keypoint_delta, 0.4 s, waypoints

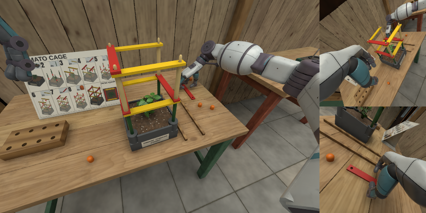R 177 473 683, -3 100 -1, -96 -4 -29, 23, tips 25 28 134, 25 88 135, 9 54 93. L -247 98 165, 0 100 0, -21 0 -98, 36, tips 21 -30 153, 34 -86 154, 9 -86 155. Base. Head -32 43. Camera 493, 0 68 73, 100 0 0

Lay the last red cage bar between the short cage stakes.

R499522500501500500501500500t500500500i500500500m500500500 L500500500500500496501500504t500500500 B500500500 E501500
